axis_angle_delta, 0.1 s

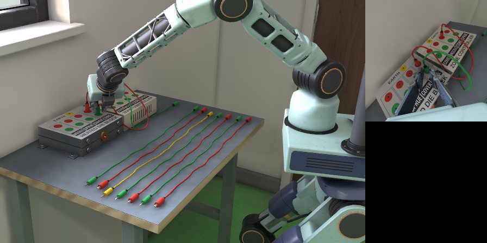R 674 -20 96, 38 -62 -68, -85 -52 0, 19. Base. Camera 200 1249 640, 15 -90 -40, -98 -18 3

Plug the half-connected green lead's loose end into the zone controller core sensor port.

position: -1.1 1.7 2.6
